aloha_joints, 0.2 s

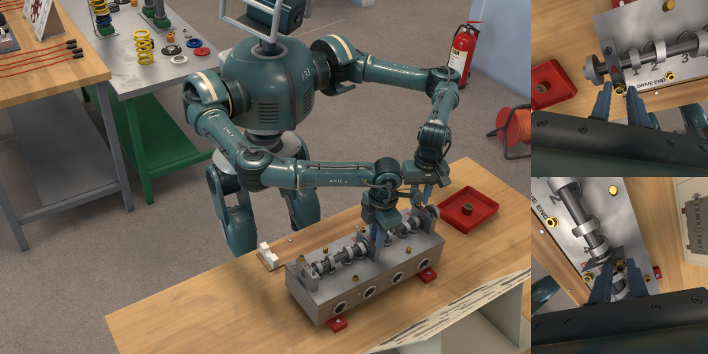R joints 90 5 -87 60 89 -92 -24, 546 2 180, 0 0 -100, 98 -18 0, 22. L joints 88 41 -85 94 89 -94 25, 492 190 181, 0 0 -100, -48 -88 0, 22. Torso joints 419. Base. Camera 1218 -687 1162, -67 37 -64, 50 87 -2
[1.544, 0.716, -1.486, 1.645, 1.556, -1.640, 0.429, 0.20, 1.575, 0.082, -1.526, 1.052, 1.556, -1.611, -0.423, 0.20, 0.419, 0.000, 0.000, 0.000]

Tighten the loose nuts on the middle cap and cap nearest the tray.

[1.540, 0.718, -1.485, 1.647, 1.553, -1.637, 0.892, 0.20, 1.579, 0.082, -1.539, 1.053, 1.564, -1.603, -0.893, 0.20, 0.421, 0.000, 0.000, 0.000]
